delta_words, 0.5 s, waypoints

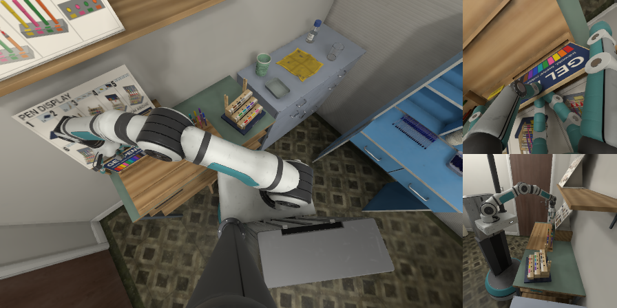R -524 691 268, -4 100 4, -61 -6 79, 3, tips 0 -9 146, 101 -33 139, 6 8 147, -6 8 147, -101 -33 139. Base. Camera 1705, 0 93 36, 100 0 0

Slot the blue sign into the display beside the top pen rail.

R right 49 up 104 away 29 tipaway 6 ccw 1 tipleft 6 close 3t500515491i492503505m491487490r509489491l512504506 B500500500
